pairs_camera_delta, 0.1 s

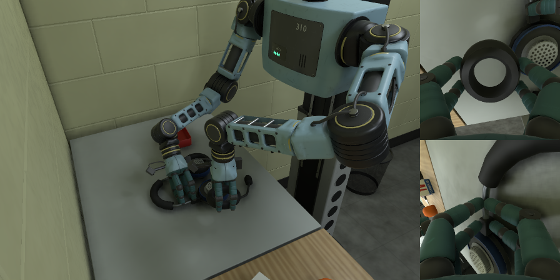R -72 178 967, 32 93 -15, -28 24 93, 0, tips 18 -14 131, 19 0 127, -19 6 130, -19 -19 131. L 37 153 881, 3 83 55, -13 -55 83, 69, tips 19 42 131, 19 -43 132, -19 -43 132, -19 43 132. Base. Camera 705, -3 -83 -56

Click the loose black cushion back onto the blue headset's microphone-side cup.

R: position x=+1 y=+4 z=+2 rotation rx=+0.6 ry=+0.0 rz=+0.0 thumb thumb_x=+0 thumb_y=+6 thumb_z=-2 index index_x=+0 index_y=+0 index_z=-1 middle middle_x=+1 middle_y=-6 middle_z=-2 ring ring_x=+1 ring_y=+8 ring_z=-2 | L: position x=-15 y=-31 z=+52 rotation rx=+0.3 ry=-6.1 rz=-4.4 grip=-15 thumb thumb_x=+0 thumb_y=-4 thumb_z=+0 index index_x=+0 index_y=+6 index_z=+0 middle middle_x=+0 middle_y=+8 middle_z=+0 ring ring_x=+0 ring_y=-8 ring_z=+0 | base forward=+0 left=+0 turn_left=+0.0
